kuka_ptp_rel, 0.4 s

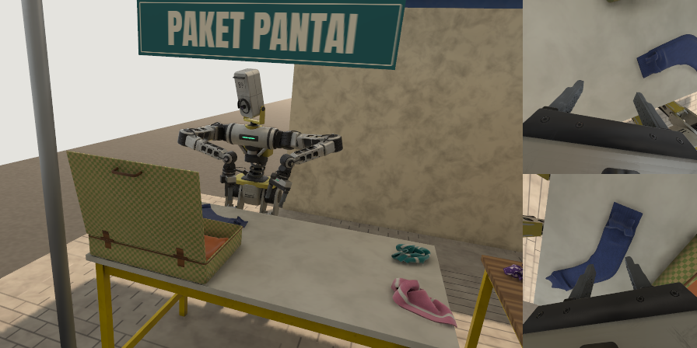R joints 92 13 -103 98 90 -78 -44, 388 9 144, 0 0 -100, 77 63 0, 54. L joints 113 69 -125 117 96 -61 14, 403 265 173, 12 -22 -97, -50 -86 14, 90. Torso joints 457. Base. Camera 2054 746 808, -91 -31 -28, -34 94 6

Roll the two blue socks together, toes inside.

R: PTP_REL {A1 -1.04, A2 -2.86, A3 0.34, A4 -2.91, A5 -0.72, A6 -0.03, A7 -15.63}
